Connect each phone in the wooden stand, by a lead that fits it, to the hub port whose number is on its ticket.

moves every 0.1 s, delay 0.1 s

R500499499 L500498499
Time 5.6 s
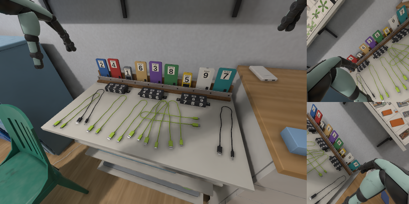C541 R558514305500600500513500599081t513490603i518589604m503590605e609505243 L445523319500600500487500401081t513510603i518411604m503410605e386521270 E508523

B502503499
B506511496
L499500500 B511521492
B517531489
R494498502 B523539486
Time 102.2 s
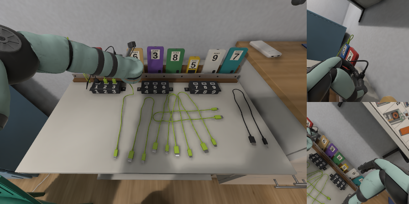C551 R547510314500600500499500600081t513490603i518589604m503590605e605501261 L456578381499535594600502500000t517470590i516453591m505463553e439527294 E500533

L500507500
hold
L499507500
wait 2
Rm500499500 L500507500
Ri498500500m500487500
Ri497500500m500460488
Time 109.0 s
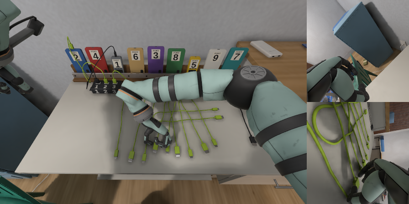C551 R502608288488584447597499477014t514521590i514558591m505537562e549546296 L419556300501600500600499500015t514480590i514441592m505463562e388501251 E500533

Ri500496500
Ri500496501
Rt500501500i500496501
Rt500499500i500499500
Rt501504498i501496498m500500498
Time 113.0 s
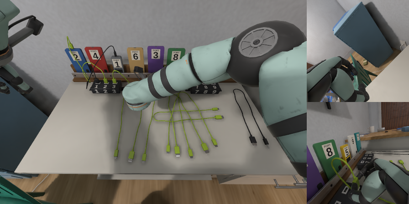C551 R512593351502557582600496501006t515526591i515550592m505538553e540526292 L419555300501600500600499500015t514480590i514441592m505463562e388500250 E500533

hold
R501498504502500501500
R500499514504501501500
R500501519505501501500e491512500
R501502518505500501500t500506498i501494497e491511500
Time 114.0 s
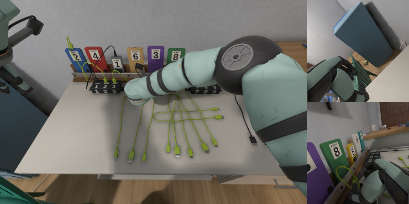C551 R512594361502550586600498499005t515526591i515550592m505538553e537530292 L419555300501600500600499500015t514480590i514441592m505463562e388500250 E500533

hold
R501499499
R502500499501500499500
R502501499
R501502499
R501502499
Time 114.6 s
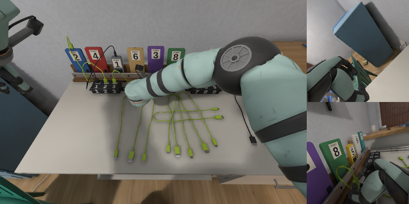C551 R512594361502550587600497499006t515526591i515550591m505538553e537531292 L419555300501600500600499500015t514480590i514441592m505463562e388500250 E500533

R501502499
R501502500
R501502501
Rt500506498i501494498
Rt500505498i501495498
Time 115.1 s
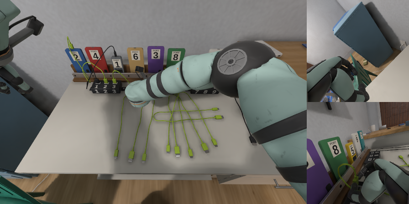C551 R512596361502550587600497499006t516526591i515550591m505538553e536533292 L419556300501600500600499500015t514480590i514441592m505463562e388501251 E500533

hold
hold
R501496499498500500500
R501495499496500500500
R501495499495500500500
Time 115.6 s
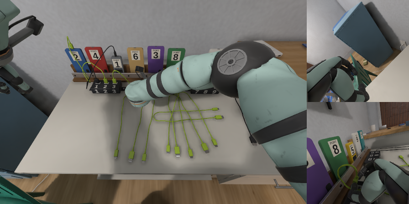C551 R512596361502551586600497499006t516526591i515550591m505538553e536532292 L419555300501600500600499500015t514480590i514441592m505463562e388500250 E500533

R501496499495500500500
R501496499495500500500
R502497498495500500500
R502497498495500500500
R502497498495500500500
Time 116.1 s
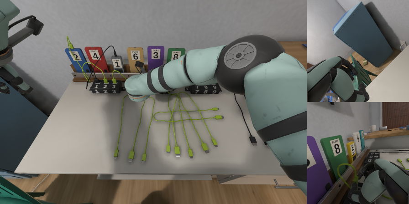C551 R513595361502559581600496500006t516526591i515550591m505538553e538530292 L419555300501600500600499500015t514480590i514441592m505463562e388500250 E500533

R502498498495500500500
R501498498495500500500
R501498498495501500500
R502497499495501500500
R502497499494500500500
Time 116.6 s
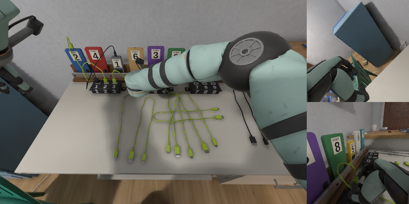C551 R513595360503567575600496499006t516526591i515550591m505538553e539529292 L419555300501600500600499500015t514480590i514441592m505463562e388500250 E500533

R502498499495500500500
R502498498495500500500
R503498499495500500500
R503498499495500500500
R503498499495500500500
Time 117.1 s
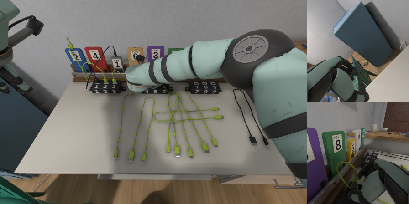C551 R514595360503574567600496500006t516526591i515550591m505538553e540528292 L419555300501600500600499500015t514480590i514441592m505463562e388500250 E500533

R503498499495500500500
R503498499495500500500
R503499500495501500500
R503500500495501500500
R500501499497500500500t499505498
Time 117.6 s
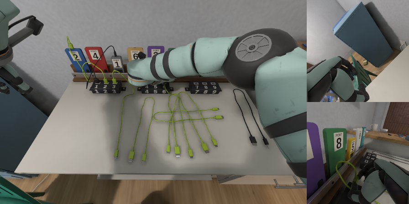C551 R515595360504580560600495499006t516526591i515550591m505538553e540528292 L419555300501600500600499500015t514480590i514441592m505463562e388500250 E500533

R496502498
R493501498
R492499499500500500500
R493497499
R496495499
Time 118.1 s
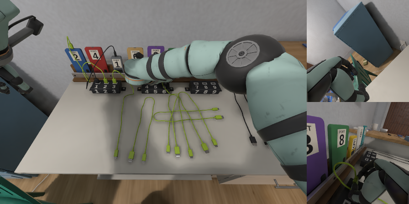C551 R512596360504582557600495499006t515526591i515550591m505538553e537530292 L419555300501600500600499500015t514480590i514441592m505463562e388500250 E500533

R502496499
R507497499
R507498498
hold
R501498499
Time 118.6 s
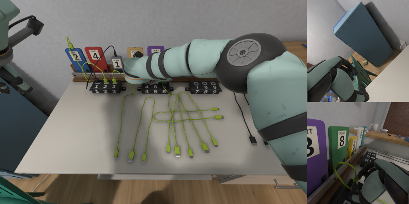C551 R512595360504582557600495500006t515526591i515550591m505538553e538529292 L419555300501600500600499500015t514480590i514441592m505463562e388500250 E500533

hold
hold
R501499499503500501500
R501499499506499501500
R501500499505499501500
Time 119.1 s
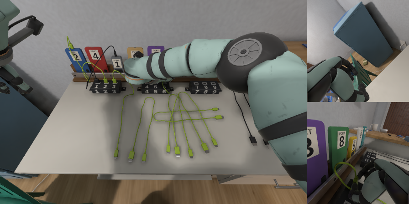C551 R512595360504581559600496500006t515526591i515550591m505538553e538529292 L419555300501600500600499500015t514480590i514441592m505463562e388500250 E500533

R501501499502500500500
R501502499
R501502499
R501501500
R501501500
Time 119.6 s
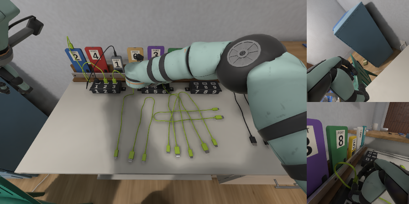C551 R512596360503578562600496500006t515526591i515550591m505538553e538530292 L419555300501600500600499500015t514480590i514441592m505463562e388500250 E500533

hold
Rt501507498i501493497
Ri501492496
Rt501509497i502491496
Rt501510495i502490495
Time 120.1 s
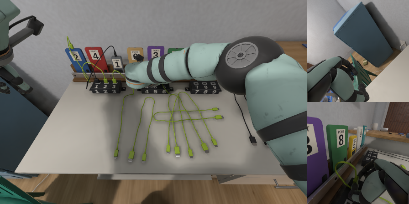C551 R512597360503578562600496500005t515526591i515550591m505538553e538531292 L419556300501600500600499500015t514480590i514441592m505463562e388500250 E500533

R502502500500500501500t501516492i503485491
R502504500500500502500t502518491i503484490
R501505499
R501505499
R501506500t501518491
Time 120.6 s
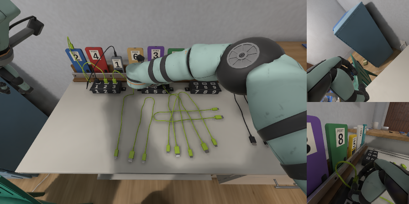C551 R512598361502578562600498500005t516526591i515550591m505538553e539531293 L419556300501600500600499500015t514480590i514441592m505463562e388501251 E500533

hold
hold
R501504500
R501505500
hold
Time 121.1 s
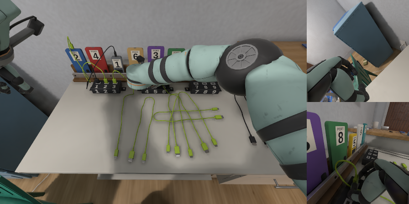C551 R512599361502578562600498500005t516526590i515550591m505538553e539532293 L419556301501600500600499500015t514480590i514441592m505463562e388501251 E500533

R501504500
R501504500
R501505500
hold
R501504500
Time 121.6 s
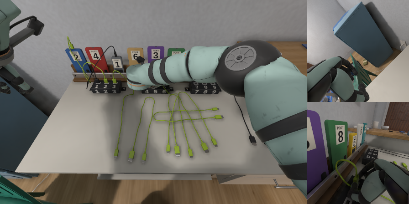C551 R512599361502578562600498500005t516526590i515550591m505538553e539532293 L419556301501600500600499500015t514480590i514441592m505463562e388501251 E500533

hold
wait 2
R501505500
hold
R501506500
R501507500
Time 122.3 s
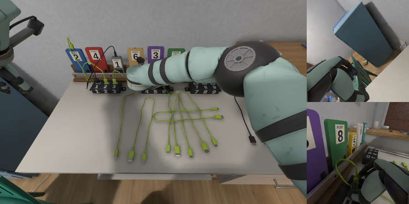C551 R512600361502578562600498500005t517526590i515550591m505538553e538533293 L419556301501600500600499500015t514480590i514441592m505463562e388501251 E500533

hold
hold
hold
R500505500
R500505500
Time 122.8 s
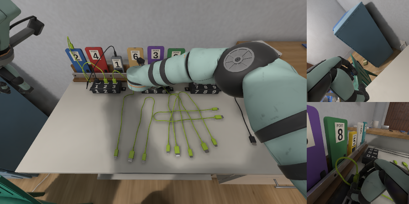C551 R512601361502578562600498500005t517526590i515550591m505538553e538533293 L419556301501600500600499500015t514480590i514441592m505463562e388501251 E500533

R501506500500500500500
hold
hold
hold
hold
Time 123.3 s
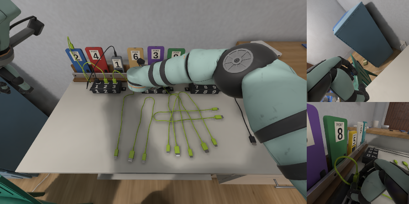C551 R513601361502578563600498500005t517526590i515550591m505538553e539534293 L419556301501600500600499500015t514480590i514441592m505463562e388501251 E500533

hold
R501499500t499516491i503486492m500500501
Rt498508496i501494497m500499504
R500499500t497498499i499505500m500500506
Rt497494501i499508501m500499508
R501499499t497492501i499509501
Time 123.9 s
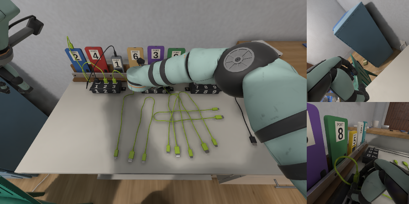C551 R512601360502578562600498500005t516526590i515551591m505537556e538533293 L419555300501600500600499500015t514480590i514441592m505463562e388500250 E500533

Rt497492502
Rt498494500
Rt498496500i500499500
R501500499501500500500i500499500
R501497499505500500500t498499500
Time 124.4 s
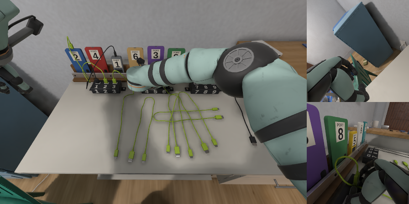C551 R512601361502578562600498500017t514518590i514560592m505536562e538533293 L419555300501600500600499500015t514480590i514441592m505463562e388500250 E500533

R501495499509500501500t498498501i500499500
R501493500511500501500t500503500i500496499m500500499
R501493500512500501500t501507498i501493497m500500497
R501494499511500501500t501502500i500501500m500500501
R501495499508500501500
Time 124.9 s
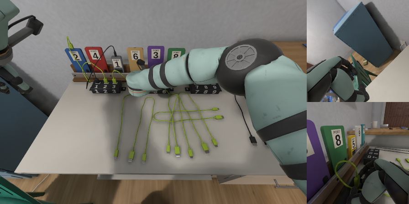C551 R512599361501567574600499500013t513520590i515555590m505537561e539532292 L419555300501600500600499500015t514480590i514441592m505463562e388500250 E500533

hold
hold
hold
Rt501504500i501495500
hold
Rt501504500i501495500
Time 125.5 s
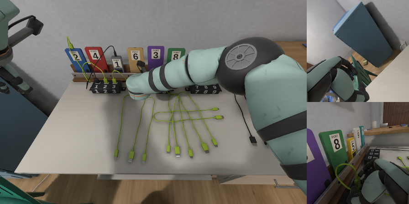C551 R512597361500562579600500500014t514520591i514558591m505536563e539531292 L419555300501600500600499500015t514480590i514441592m505463562e388500250 E500533

Rt500503500i500495500
Rt500502500i499500500
Rt500502500
Rt500503500i500502500
Rt500503500
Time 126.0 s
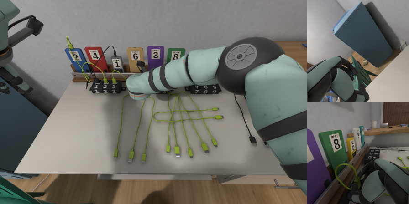C551 R512597361500562579600500500007t515525591i515554592m505536563e539531292 L419555300501600500600499500015t514480590i514441592m505463562e388500250 E500533

Rt500503500
hold
Rt500497500i500499500
Rt500501498i500495498m500500499
Rt501506496i502491496m500500497
Rt501509495i502490495
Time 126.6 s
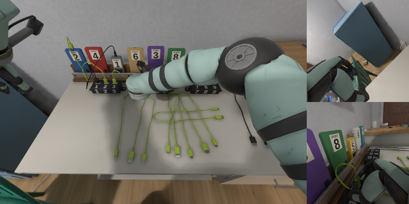C551 R512597361500562579600500500006t515527591i515555592m505536563e539531292 L419555300501600500600499500015t514480590i514441592m505463562e388500250 E500533

Rm500500497
Rt501510496i501491496m500500497
hold
Rm500500497
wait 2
R502493499t502514492i503486492m500500498
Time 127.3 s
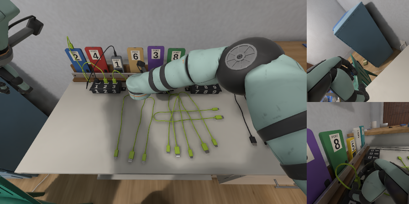C551 R512597361500562579600500500004t515528590i515553591m506537556e539531292 L419555300501600500600499500015t514480590i514441592m505463562e388500250 E500533

R501487499t502516491i503485491m500500498
R496487499501500498500t502517490i503484491
R491490498502500495500t503518490m500501499
R488496498502500494500m500501499
R489500499502500493500
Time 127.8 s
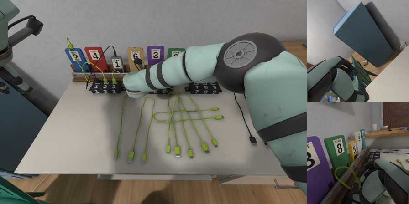C551 R510594361502561579600497500004t514528590i517552592m506537554e536530291 L419555300501600500600499500015t514480590i514441592m505463562e388500250 E500533

R499503499502500495500
R508504499501500497500
R514502498
R516499498
R516499499
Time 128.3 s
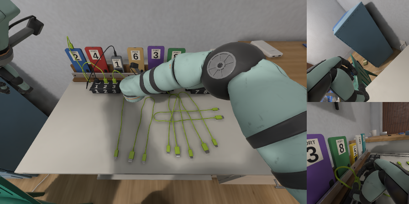C551 R511595361507559581599489499004t514529590i517552592m506538553e533532290 L419555300501600500600499500015t514480590i514441592m505463562e389500250 E500533

R515498499
R513497499
R510495499
R500495499
R492496499t505517490
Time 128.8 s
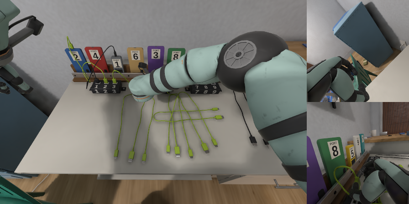C551 R518594361507559581599489500004t514529590i517552592m506538553e538528292 L419555300501600500600499500015t514480590i514441592m505463562e388500250 E500533

R488498499
R488499498
R493499499
hold
hold
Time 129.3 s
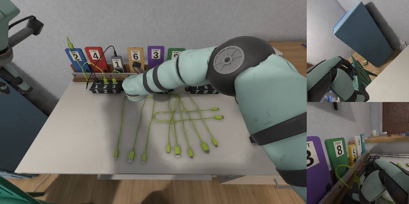C551 R512594361507559580599489499004t515528591i517552592m506538553e534530291 L419556300501600500600499500015t514480590i514441592m505463562e388500250 E500533

hold
R507497498500503500500
R512497498500505500500t503515492i501486492
R513497498500507501500t503514492
R513497498500509501500t503513493i501487493
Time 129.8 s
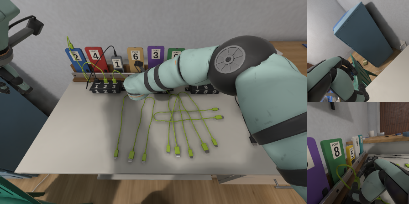C551 R515594361510559580599489496004t516528591i516552592m506538553e534530291 L419555300501600500600499500015t514480590i514441592m505463562e388500250 E500533

R512498498500510501500t502512493i502488494
R511499497501510501500i502489494
R512500497501510500500i502490495
R512500498501510500500t500512494
R512500498502510501500
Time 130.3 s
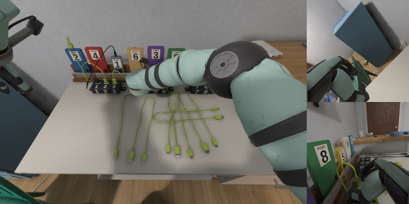C551 R521594360524559577597490478004t517528591i515552592m506538553e533532291 L419555300501600500600499500015t514480590i514441592m505463562e388500250 E500533

R511500497502508500500t500511494
R506499498501505500500
R500499499501501501500
R495498500500496501500
R491497500499492500500
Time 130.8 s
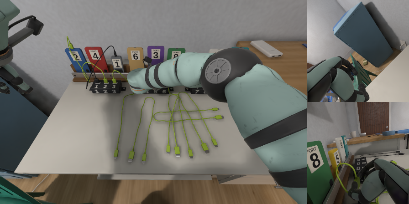C551 R525595360531557576594492467004t517528591i515552592m506538553e532535291 L419555300501600500600499500015t514480590i514441592m505463562e388500250 E500533

R490497499500491500500
R490497499500490501500
R490498500500490500500
R491498500500490500500
R491498499500490500500
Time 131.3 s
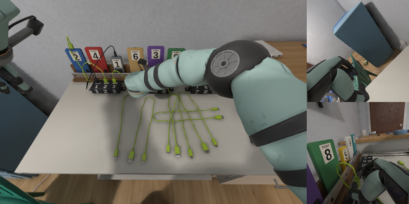C551 R519594361519558579598492483004t517528591i515552592m506538553e533532291 L419555300501600500600499500015t514480590i514441592m505463562e388500250 E500533

R490498499501491500500e504501501
R489498499501492500500
R491498499501493500500
R495498498
hold
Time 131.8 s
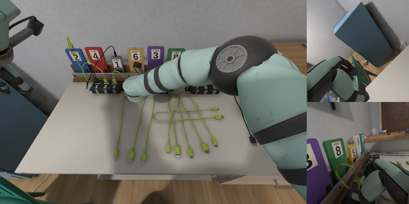C551 R512594361505557582600491499004t517528591i515552592m506538553e535530291 L419556300501600500600499500015t514480590i514441592m505463562e388500250 E500533

R500498499
hold
R501497499
R501489498499500501500
R499481496498500502500
R494477494495500503500
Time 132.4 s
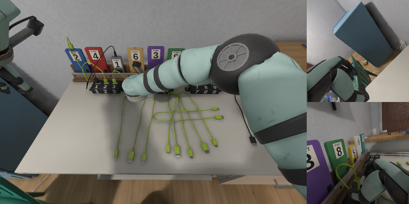C551 R512592361505557582600492500004t517528591i515552592m506538553e535528291 L419556300501600500600499500015t514480590i514441592m505463562e388500250 E500533

R488478492492500504500
R482485490491500505500
R481495490492501504500
R491508494499500500500
R504518500506499496500
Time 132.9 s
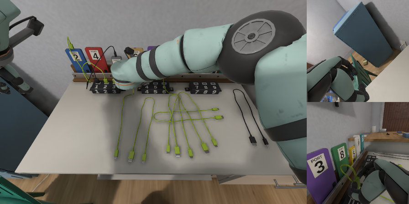C551 R505584357501567575600498500004t517528591i515552592m506538553e534522289 L419556300501600500600499500015t514480590i514441592m505463562e388501250 E500533

R514519505508499495500
R520515508508500495500
R519509508506500497500t499511494
R514505507504500498500
R508502504
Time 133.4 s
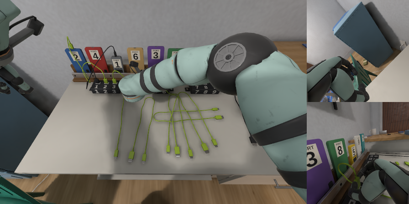C551 R510593360505558581600491500004t516528591i515552592m506538553e533529290 L419556300501600500600499500015t514480590i514441592m505463562e388500250 E500533

hold
hold
hold
hold
R501487494499502501500
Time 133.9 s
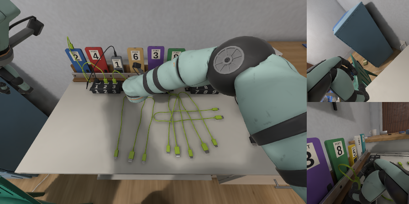C551 R512594361506557582600490500004t515528591i515552592m506538553e534530291 L419556300501600500600499500015t514480590i514441592m505463562e388500250 E500533

R503477487497504503500
R508478479493510506500
R515484472489516509500
R519490467487519510500
R521494465487520510500
